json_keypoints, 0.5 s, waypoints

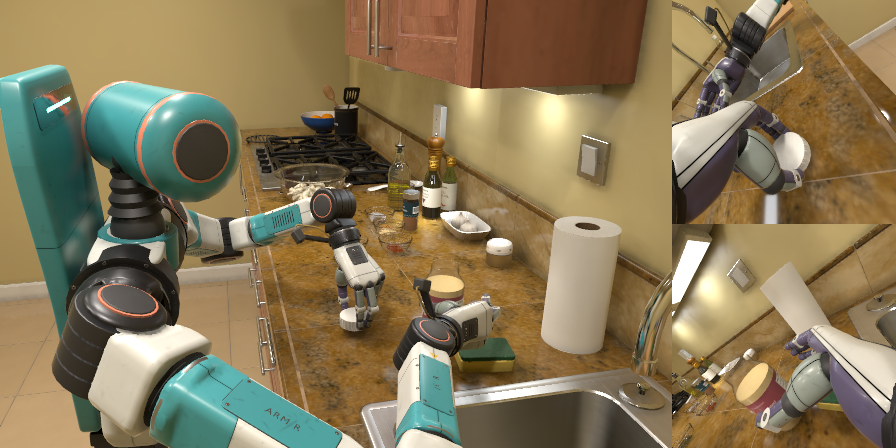R 558 88 106, 11 97 -22, 99 -11 0, 93, tips 15 -10 122, 21 103 119, 4 105 123, -13 105 119, -28 102 98. L 400 202 39, 0 0 -100, -33 94 0, 52, tips 15 -12 123, 24 -79 123, 7 -80 123, -8 -28 68, -17 -30 58. Camera 175 -769 587, 18 92 -34, 98 -20 -1
{"right": {"points": [545.8, -27.9, 132.7, 502.2, 94.5, 106.2, 614.7, 82.2, 106.0], "thumb": [14.9, -9.8, 122.0], "index": [21.3, 103.4, 119.1], "middle": [4.0, 105.1, 122.9], "ring": [-12.5, 105.4, 119.5], "little": [-28.4, 101.5, 98.4]}, "left": {"points": [399.8, 201.8, 159.4, 387.7, 236.0, 39.5, 411.5, 168.0, 39.3], "thumb": [15.2, -12.2, 122.7], "index": [24.2, -78.9, 123.1], "middle": [6.5, -79.6, 123.1], "ring": [-8.2, -28.2, 67.8], "little": [-16.6, -30.1, 58.4]}}

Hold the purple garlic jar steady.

{"right": {"points": [546.6, -15.0, 130.4, 503.0, 107.4, 103.9, 615.4, 95.1, 103.6], "thumb": [14.8, -9.7, 122.0]}, "left": {"points": [407.9, 200.2, 215.5, 390.7, 223.5, 95.6, 424.6, 177.3, 95.5], "thumb": [16.1, -37.6, 116.7], "index": [22.0, -60.5, 120.2], "middle": [5.5, -65.2, 120.1], "ring": [-8.1, -28.3, 63.3], "little": [-16.6, -31.1, 57.4]}}
